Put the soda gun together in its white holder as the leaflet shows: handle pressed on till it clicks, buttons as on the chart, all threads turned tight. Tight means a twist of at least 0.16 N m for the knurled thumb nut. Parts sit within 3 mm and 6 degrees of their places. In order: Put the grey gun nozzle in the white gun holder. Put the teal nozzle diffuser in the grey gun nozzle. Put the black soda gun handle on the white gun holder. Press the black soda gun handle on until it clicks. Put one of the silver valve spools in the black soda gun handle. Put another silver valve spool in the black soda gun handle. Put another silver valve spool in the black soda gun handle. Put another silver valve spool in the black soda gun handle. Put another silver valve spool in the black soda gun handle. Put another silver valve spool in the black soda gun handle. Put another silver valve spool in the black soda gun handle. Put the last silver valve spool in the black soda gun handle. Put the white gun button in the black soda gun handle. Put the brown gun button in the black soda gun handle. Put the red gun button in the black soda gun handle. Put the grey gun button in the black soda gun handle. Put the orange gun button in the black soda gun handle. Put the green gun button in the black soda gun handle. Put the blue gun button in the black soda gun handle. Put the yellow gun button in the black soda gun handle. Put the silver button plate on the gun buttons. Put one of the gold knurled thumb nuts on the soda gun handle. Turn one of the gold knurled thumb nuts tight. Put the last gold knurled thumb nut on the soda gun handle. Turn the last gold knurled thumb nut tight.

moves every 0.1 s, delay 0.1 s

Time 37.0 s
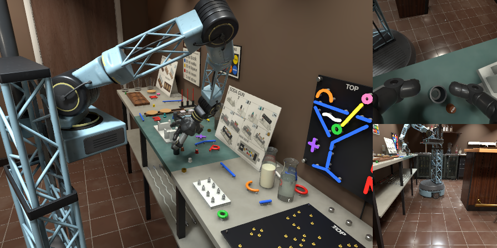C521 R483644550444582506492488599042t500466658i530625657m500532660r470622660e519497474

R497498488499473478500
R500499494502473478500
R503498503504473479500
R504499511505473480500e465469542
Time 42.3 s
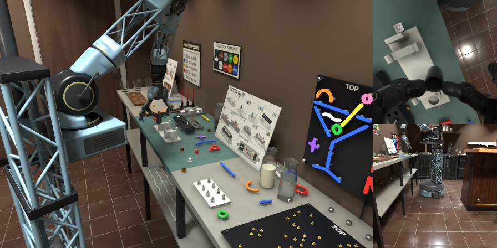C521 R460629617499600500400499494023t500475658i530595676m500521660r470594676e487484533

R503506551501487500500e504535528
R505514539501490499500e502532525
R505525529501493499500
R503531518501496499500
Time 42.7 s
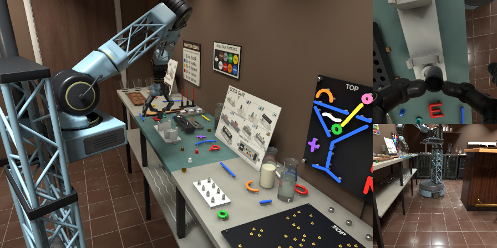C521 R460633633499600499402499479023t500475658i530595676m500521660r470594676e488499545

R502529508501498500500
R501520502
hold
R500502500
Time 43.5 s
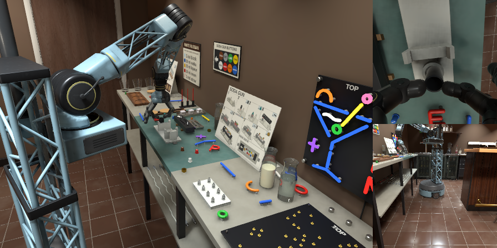C521 R461644637499600500403499477023t500475658i530595676m500521660r470594676e488505548

R501500500
R502501500
R502502501
hold
R501503501
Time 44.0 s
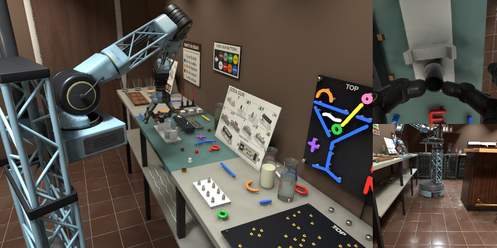C521 R462644638499600500403499477023t500475658i530595676m500521660r470594676e489505549

R501504500
R500506500
R500500500
R500498499
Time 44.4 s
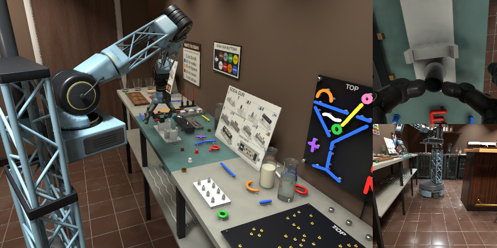C521 R462645638499600500403499477023t500474658i530595676m500520659r470594676e488506549

hold
hold
R500500500
hold
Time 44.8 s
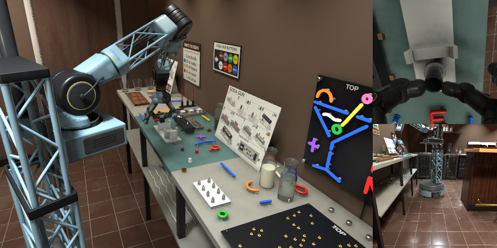C521 R462644638499600500403499477023t500474658i530595676m500520660r470594676e489506549

hold
R500498499
R500496499
hold
hold
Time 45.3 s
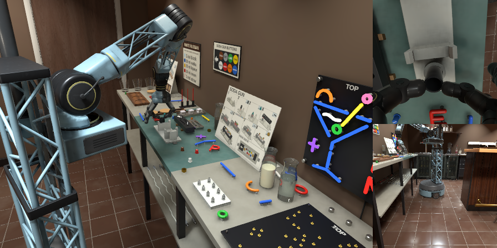C521 R462643638499600500403499477023t500474658i530595676m500520660r470594676e488505548

hold
R499499500504500497500
R498498500508500496500
R497498499507500497500
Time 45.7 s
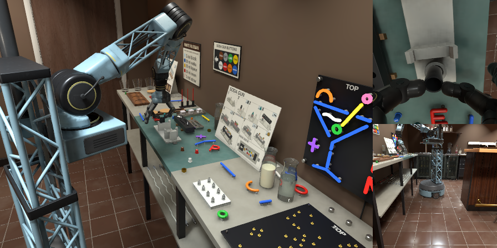C521 R461643638502600505403503477023t500474658i530595676m500520660r470594676e487501548

R499499499
hold
hold
hold
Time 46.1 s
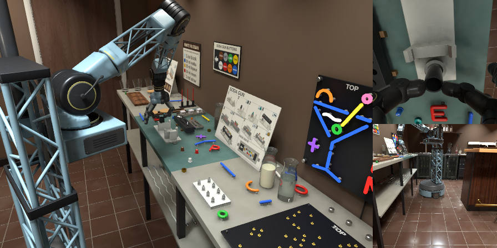C521 R461643638503600508403505477023t500474658i530595676m500520660r470594676e486500547

R500501499
R500503499
R499504499
R499504500
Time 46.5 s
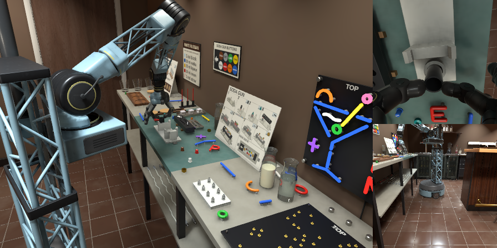C521 R461644637503600508403505477023t500474658i530595676m500520660r470594676e486500548

R500505500
R500505500
R500505499
R500500500
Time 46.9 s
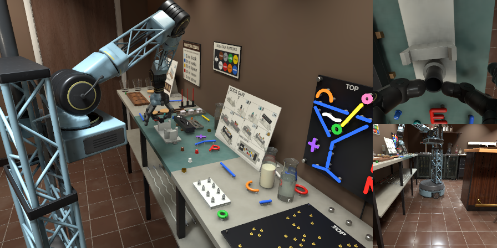C521 R461646637503600508403505477023t500474658i530595676m500520659r470594676e486501548

R500499500
hold
hold
hold
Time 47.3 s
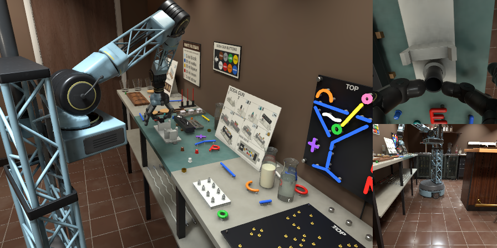C521 R461645637503600508403505477023t500474658i530595676m500520660r470594676e486501548

hold
R500495500
R500491500
R500492499
hold
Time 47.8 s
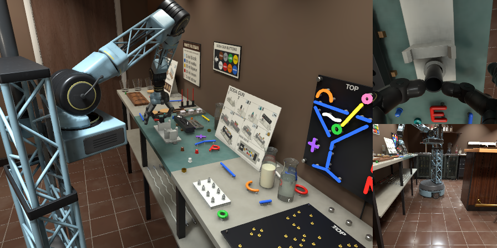C521 R461643637503600508403505477023t500474658i530595676m500520660r470594676e486499547

R500500500
hold
hold
R500500499
R500501499
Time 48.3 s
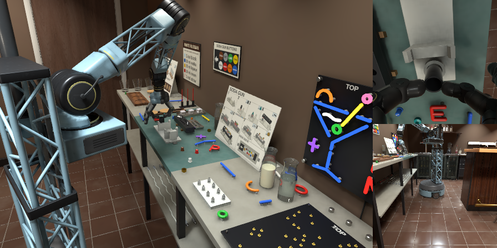C521 R461643637503600508403505477023t500474658i530595676m500520660r470594676e486499547

R500502499
R499504500
R500505500
R500505500
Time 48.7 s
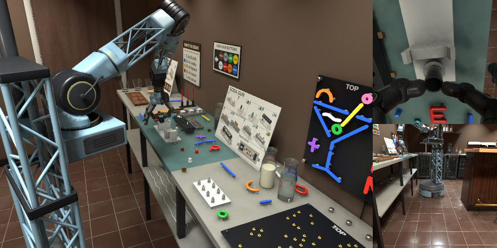C521 R461645637503600508403505477023t500474658i530595676m500520660r470594676e486500548

R500505499
R500505499
R500505500
R500504500
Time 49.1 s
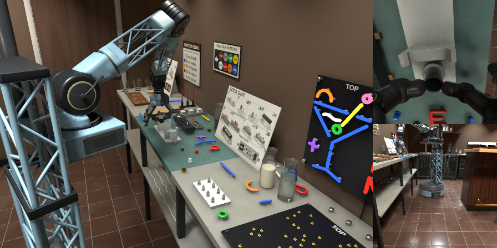C521 R461647637503600508403505477023t500474658i530595676m500520660r470594676e486501549

hold
hold
hold
Rt500502499m500497499
R500500500t500499500m500499500
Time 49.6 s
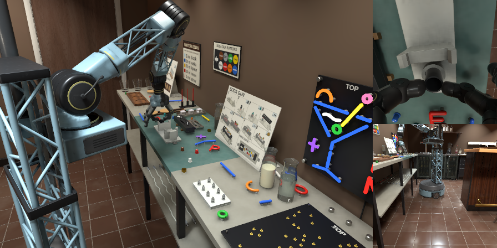C521 R461647637503600508403505477023t500474658i530595676m500520660r470594676e486502549

Rm500501500
hold
Rt500498500m500502500
Rt500497500i500507497m500504500r500507497
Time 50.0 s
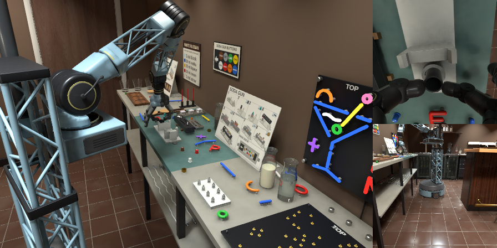C521 R461647637503600508403505477025t500473658i530595676m500521660r470594676e486502549

Ri500511494m500505500r500511495
Rt500499500i500516491r500517491
Ri500518489r500519488
Ri500516489r500517489
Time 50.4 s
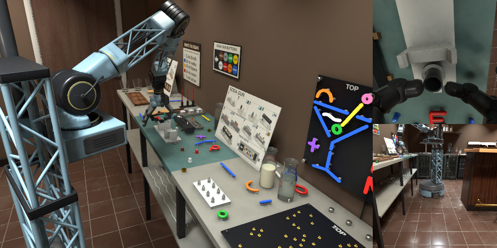C521 R461647637503600508403505477031t500471658i530611667m500526660r470611667e486502549

Rt500501500i500512491r500512491
Ri500507494r500507494
Ri500505496
Rr500503498
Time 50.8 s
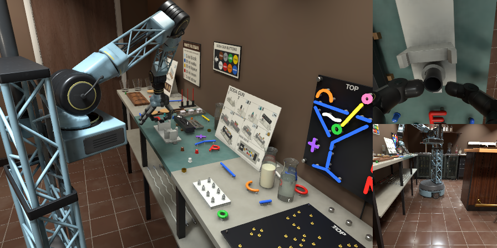C521 R461647637503600508403505477031t500472658i530623658m500526660r470623658e486502549

hold
R500496500
R500488500
R500486500
R500492499
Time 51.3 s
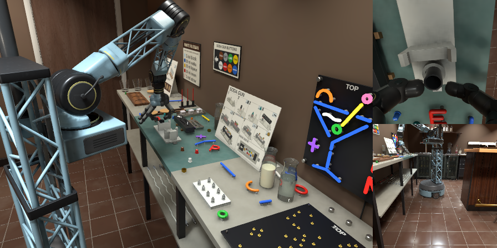C521 R461644637503600508403505477031t500472658i530625657m500526660r470625657e485499548

hold
hold
hold
R500492509500499500500t500503500m500496500
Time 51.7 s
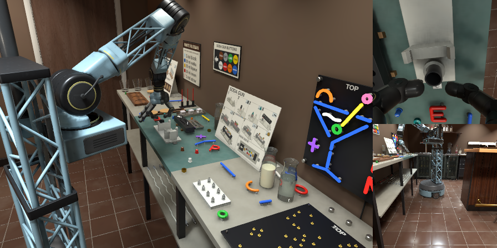C521 R461643637503600508403505477031t500472658i530625657m500526660r470625657e485499548

R501486519499498500500t500505500m500495500
R501487533498496500500m500495500
R501494543498494501500t500504500m500496500
R500498554498492501500t500503500e493539528
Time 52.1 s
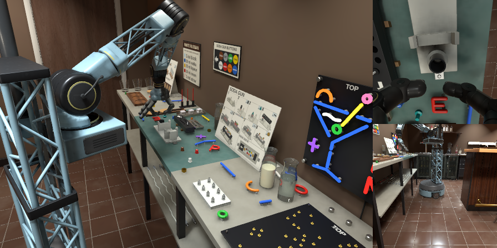C521 R461639647503600506404504473022t500476658i530625657m500521660r470625657e484505552

R501499559497491501500t500499499m500498499
R500501557497492500500t500499500m500499500
R500502554498492500500t500499500
R500506548499493500500t500502500i500499501m500497499r500498502
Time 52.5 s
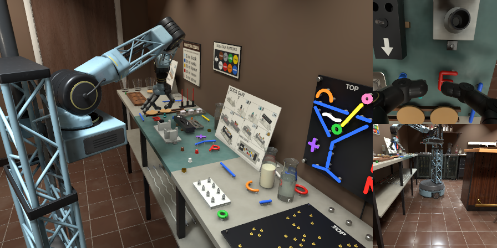C521 R461639670500600501408501461019t500476658i530625657m500519660r470625657e476524566

R501513541499494500500t500502500i500500499m500499500r500500499
R501519531500496499500i500499500m500499499r500499500
R500522519i500501499m500501501r500501499
R500517508t500501500i500503497r500503497
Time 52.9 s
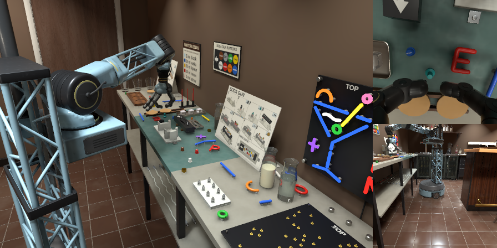C521 R461646686499600499411499454016t500478658i530620661m500518659r470620661e466540576

R500509502i500503497r500503497
Ri500505496m500501500r500504496
Ri500503497
Rr500505496
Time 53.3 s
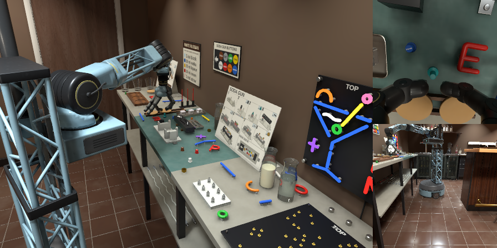C521 R461648687500600500411500454017t500478658i530621660m500519660r470620661e465542577

Ri500505496
R501501500i500505496r500504496
R501507500r500501498
R502514500r500501499
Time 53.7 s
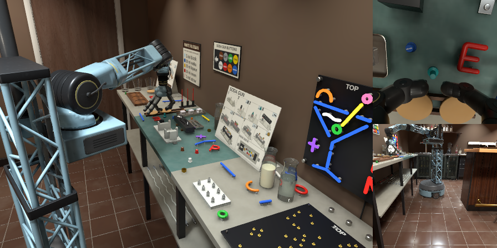C521 R461648687500600500411500454017t500479658i530623658m500519660r470624657e465542577

R502517500
R501514500
R500508499
hold
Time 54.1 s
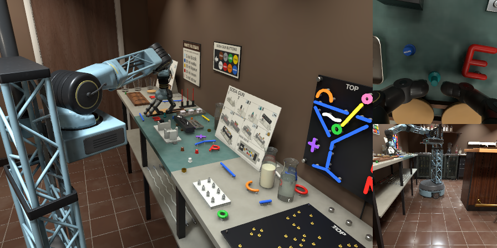C521 R462655687500600500411500454017t500479658i530625657m500519660r470625656e465546578

R500500500
hold
Rt500502500m500498500
Rt500505500m500495500
hold
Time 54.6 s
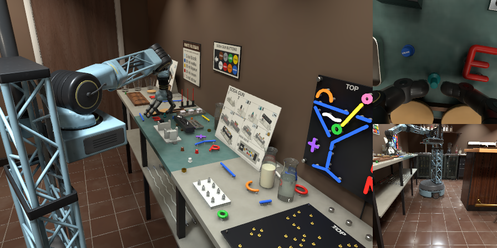C521 R461655687500600500411500454014t500480658i530625657m500517660r470625657e465546578

Rt500504500m500495500
Rt500504500m500495500
Rm500495500
Rt500500499i500499501m500498499r500499501
Rt500501498i500496503m500496497r500495505
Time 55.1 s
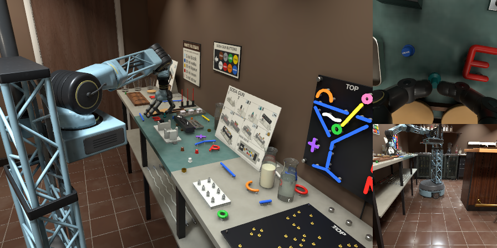C521 R461655687500600500411500454006t500484659i530625657m500513661r470625657e465546578

Ri500493506r500493506
Rt500503498i500493506m500495497r500493506
Rt500503499i500492506m500496499r500492506
Ri500492506r500492506
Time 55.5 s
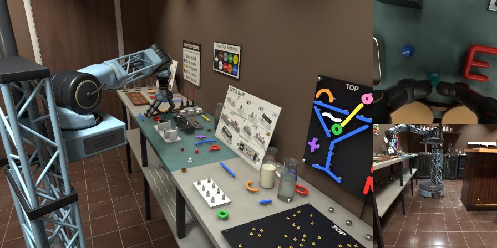C521 R461655687500600500411500454005t500484657i530618662m500512659r470618663e465546578

Rt500504499i500492506m500495498r500492506
R500499499i500492505r500492505
R500489495i500492505r500492505e509491494
R500478488500501500500
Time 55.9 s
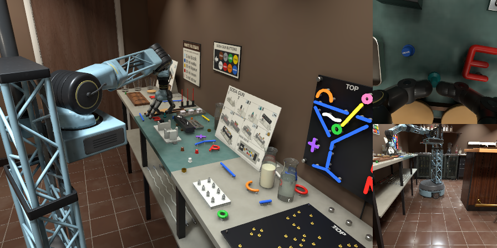C521 R461654686500600500411500454004t500484658i530608670m500512660r470608670e466545577

R501472474500504500500i500493504m500494497r500493504
R500473461500506500500
R500478451500507501500
R499482446499508501500i500496502r500497501
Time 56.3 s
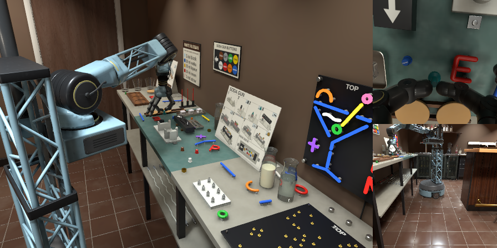C521 R461644674501600501408501460004t500484658i530601674m500512660r470601674e477526567

R500485442499509501500
R499486442499509501500i500497501r500497501
R500488446499508501500i500498501r500496502e517464468
R499492453498506501500i500498501
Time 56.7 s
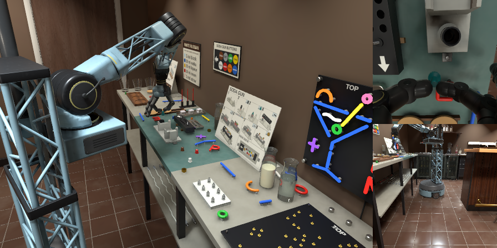C521 R461638651501600501404501471004t500484658i530597675m500512660r470598675e485506553

R499500466498504501500
R499507477499502501500
R500508488
R501504495
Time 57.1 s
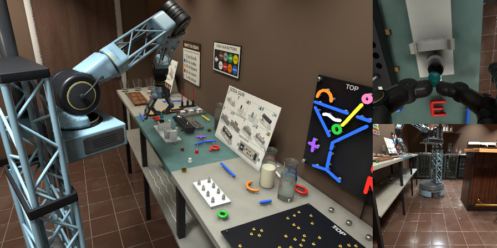C521 R461639638500600500403501476004t500484658i530596676m500512660r470595677e487501547

hold
hold
hold
R500502501
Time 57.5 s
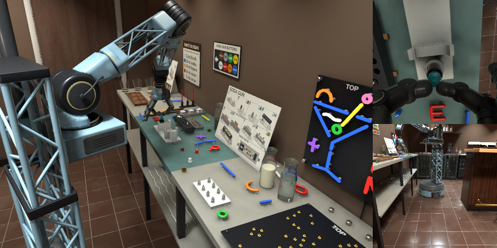C521 R462639637500600500403500476004t500484658i530596676m500512660r470595677e487502547

R500504501
R500505501
R500506500
R500506500500501500500
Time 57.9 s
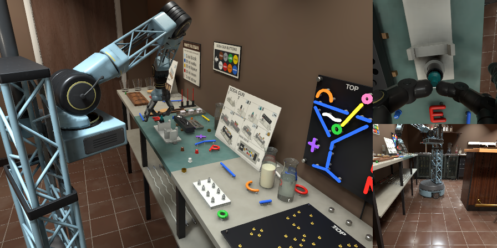C521 R462641638500600500403500476004t500484658i530596676m500512660r470595677e487503548

R500506500
R501506500
R500506499
R500506500
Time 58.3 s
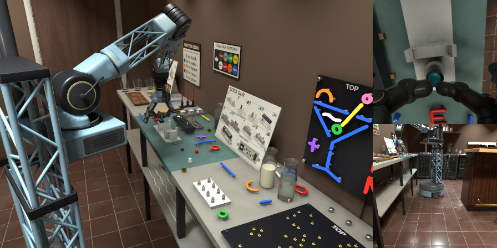C521 R462644638500600500403500477004t500484658i530596676m500512660r470595677e487505549

R500505500
R500505500
R500505499
R500504500
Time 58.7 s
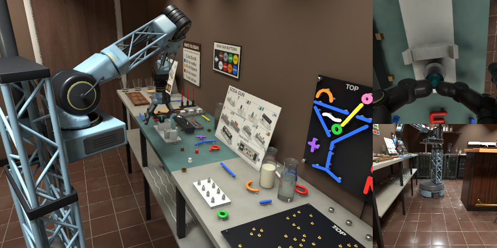C521 R462646638500600500403500477004t500484658i530596676m500512660r470595677e487506550

R500502500
hold
hold
Rt500502499m500497499
Rt500501500m500499500
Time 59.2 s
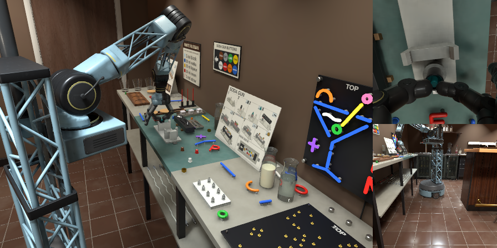C521 R462647638500600500403500477004t500484658i530596676m500512660r470595677e487506550

Rt500499500m500501500
hold
Rt500498500m500502500
Rt500498500m500502500
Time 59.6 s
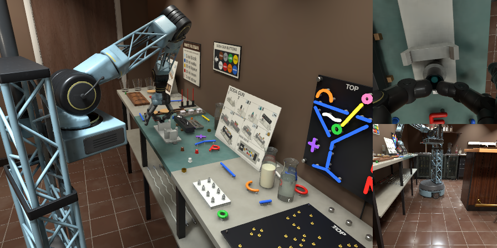C521 R462647638500600500403500477006t500483658i530596676m500513660r470595677e487506550

Rt500496500m500503500
Rm500503500
Rt500498500i500504498r500504498
Ri500516491m500502500r500516491
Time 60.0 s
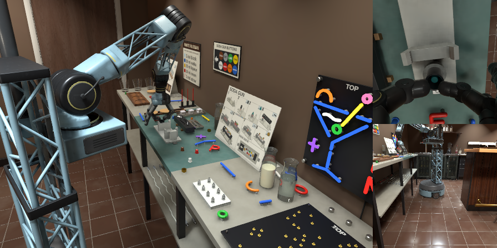C521 R462647638500600500403500477012t500480658i530596676m500516660r470595676e487506550

Ri500517490r500517491
Rt500501500i500516490r500516490
Ri500514490r500514490
Ri500511491r500511491
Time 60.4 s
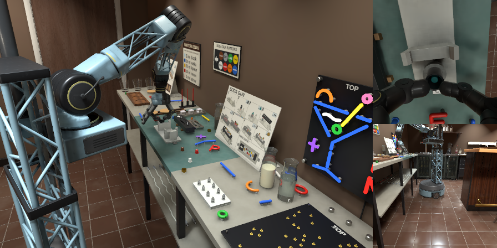C521 R462647638500600500403500477013t500481658i530619662m500517660r470617663e487506550

Rr500509493
R500497500i500504496r500505495
R500490500
R500483500
